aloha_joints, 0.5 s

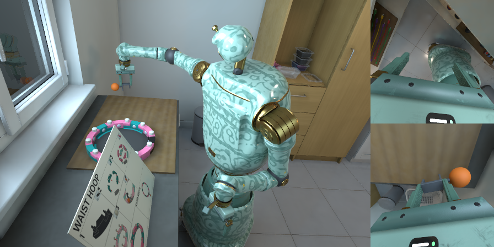R joints 37 88 -24 64 124 -110 -70, 375 -703 913, 0 0 -100, 99 -16 0, 50. L joints -16 -1 -1 136 51 -138 52, 254 236 690, -1 0 -100, 0 -100 0, 110. Torso joints 250. Base. Camera 696 665 1533, -42 -73 -54, -89 45 8
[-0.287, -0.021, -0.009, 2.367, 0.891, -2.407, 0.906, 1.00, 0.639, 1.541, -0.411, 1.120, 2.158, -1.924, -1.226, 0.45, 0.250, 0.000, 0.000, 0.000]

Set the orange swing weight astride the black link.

[-0.287, -0.019, -0.009, 2.364, 0.890, -2.402, 0.904, 1.00, 0.659, 1.775, -0.646, 1.656, 2.245, -1.645, -1.596, 0.36, 0.250, 0.000, 0.000, 0.000]
